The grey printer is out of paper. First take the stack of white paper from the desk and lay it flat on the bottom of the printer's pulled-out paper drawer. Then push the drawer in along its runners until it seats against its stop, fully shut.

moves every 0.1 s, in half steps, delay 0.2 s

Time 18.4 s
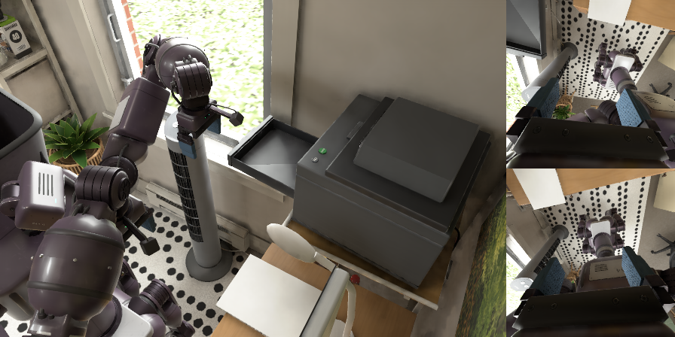C547 R434667356500600500448500414094e415653278 L464665429500600501448501415094e431647504

hold
R497496501 L497496501
R497484503e497494507 L495484502e515502506
R494470504499500497500e489484511 L494470504499500497500e526498510
R494458504e480470514 L496460505e533488508
R494450504e476464512 L495452502e537484503
R498444499500500500500e478460513 L498444499500500500500e549488495
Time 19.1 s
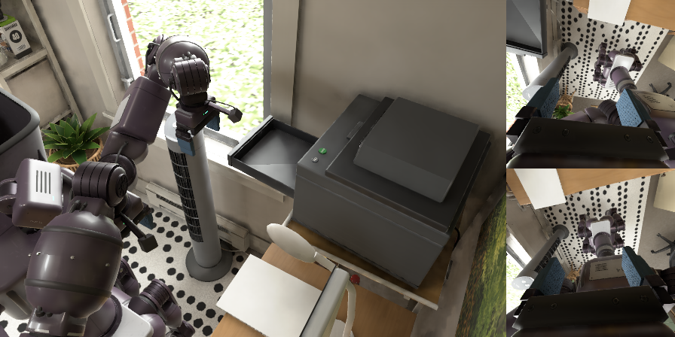C547 R433663357501600500448500414094e414651279 L463662430501600500448501415094e433647505

R503450497e479462511 L503450499e547490494
R503454499e479460509 L504454500e541488492
R499460502e480462507 L500458500e531484491
R500462500e483464506 L501464498e524482492
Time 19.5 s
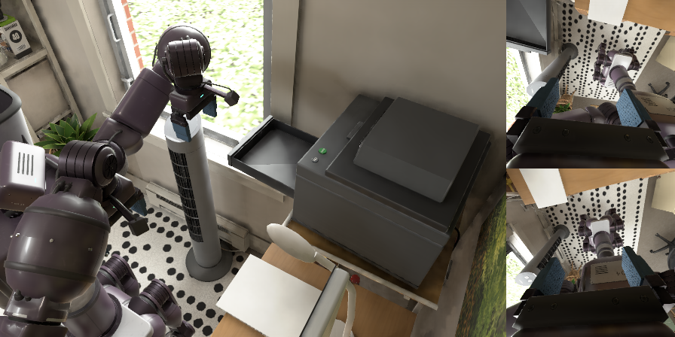C547 R432652357502600499448500414094e410643282 L463651430501600500448501414094e442644505

R505462498e485464505 L503464497e510468495
R505462498e485464505 L503462499e503460499
R501462498e488464504 L500458500500500500500e500456500
R501456498e488460504 L501456498501500503500e501452498
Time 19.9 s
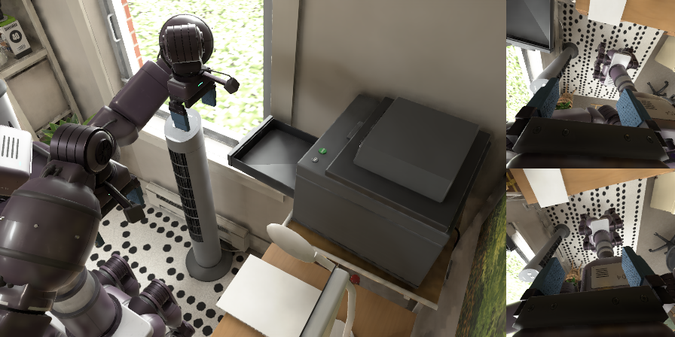C547 R433644357501600499448500414094e406635283 L463643430501600500448501414094e446640504

R503458497501500503500e490460503 L505458498e501452498
R505458498e492458503 L505456498e501452498
R503458499e495460502 L503458499e501456498
R500458500e497462503 L501458498e501456498
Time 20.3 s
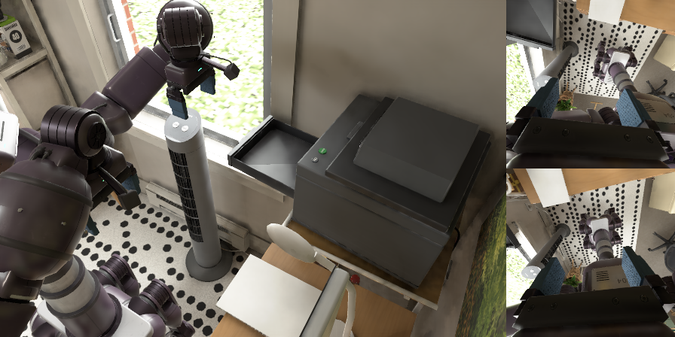C547 R433635357501600500448500414094e404627284 L463634430501600500448501414094e447630503

R501462498e499466502 L503462499e501460498
R503466499e502468501 L503464499e503462499
R503472499e503472497 L503472499e496460505
R500482500 L500484500e496474505
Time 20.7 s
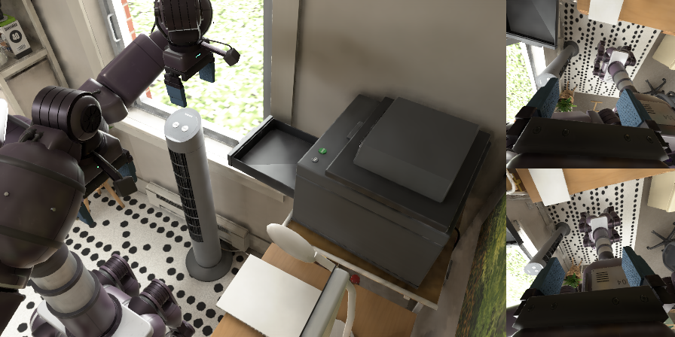C547 R433627356500600500448500414094e403619285 L463625429500600500448500414094e447621503

Le497488501
hold
R502498501
hold
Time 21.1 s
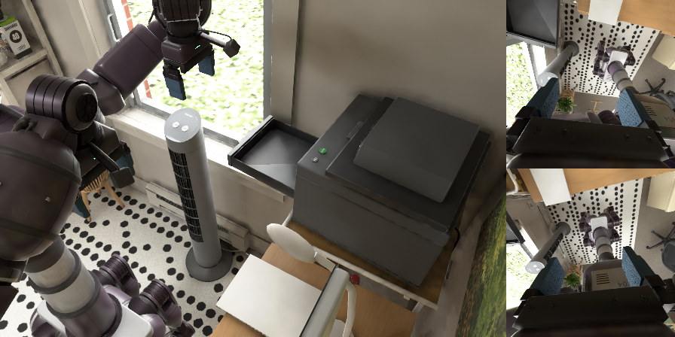C547 R433623356500600500448500414094e403615284 L464621429501600500448501414094e446616504

hold
L510522495493496506500
L521548489487490512497
L534574485481486516500
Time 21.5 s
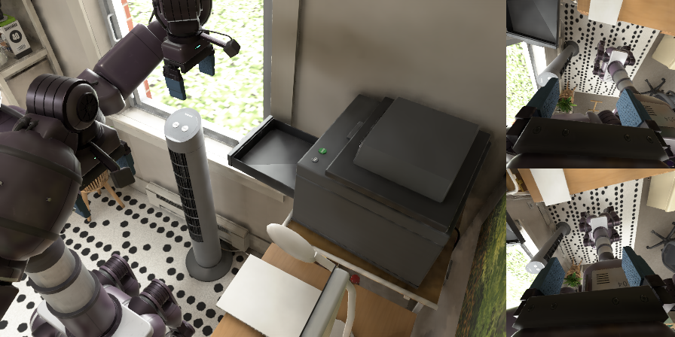C547 R433623356500600500448500414094e403615284 L464621429500600500448500414094e446616504

L537588482477484517494
L538600480472480517500
L536604477470478517500
L536606479471476515500
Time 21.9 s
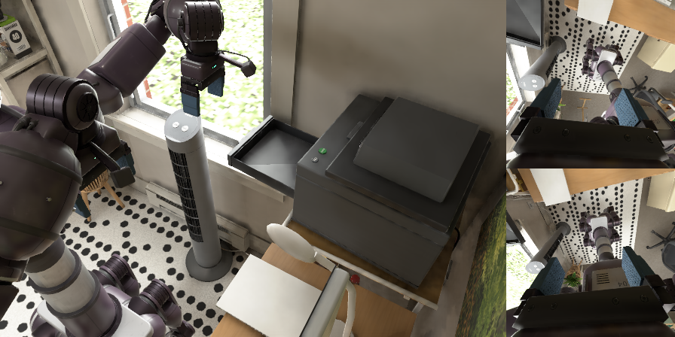C547 R434623356500600500448500414094e403615284 L469635426490599488457485411088e441616508

L534608479469476514495
L530610477470476512500
L526610478471474508500
L523610479472472506500
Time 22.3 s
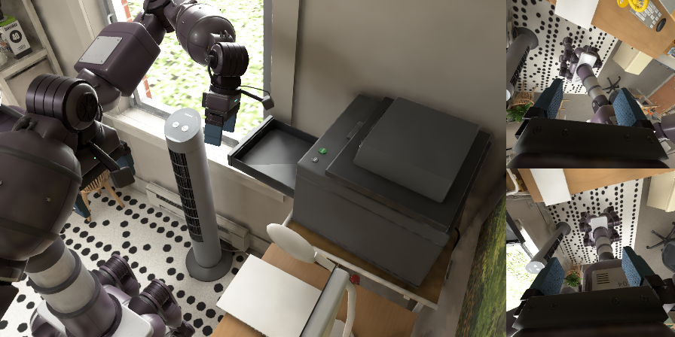C547 R434623356500600500448500414094e403615284 L476657422483592466474462411083e437615510

L520610480473472505496
L518612481473470503500
L513612482474470501500
L509612482475468499500
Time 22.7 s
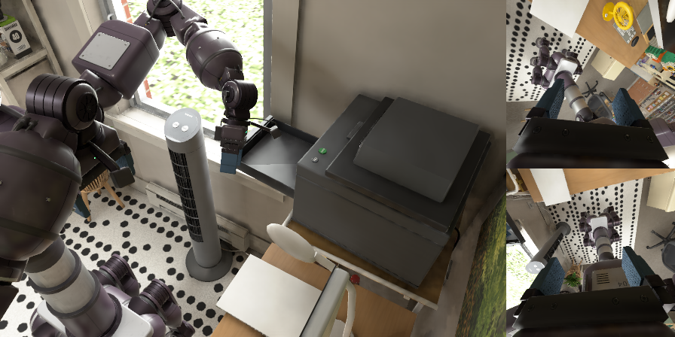C547 R434623356500600500448500414094e403615284 L481680418486582445493444417079e439619511

L505610481475466497497
L503608482476466495500e525556497
L499608485479466494500
L497606484479466492500
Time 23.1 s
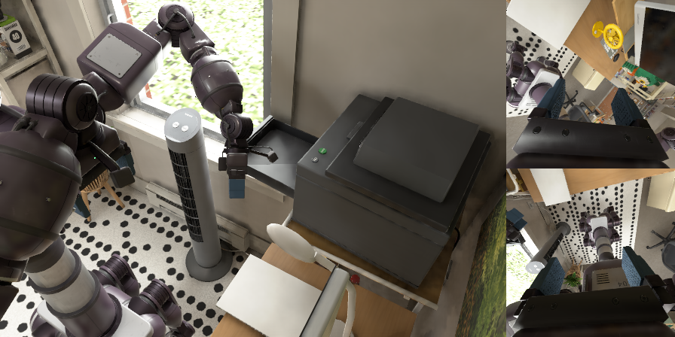C547 R434623356500600500448500414094e403615284 L483702414500571430510430429076e443628511

L492606486479466492497
L490602488482464491500
L487600489485464490500e499612497
L485598488485464488500e491618496
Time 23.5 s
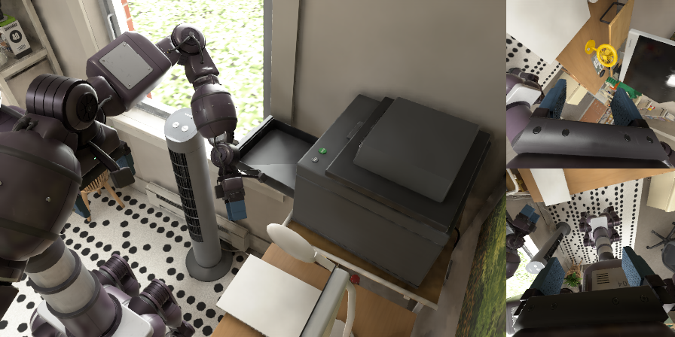C547 R434623356500600500448500414094e403615284 L483724411521559422522420445073e447644510

L482600491485464488500
L480594490486464486500
R500500500 L478592491488464487496
L475590493490462488500
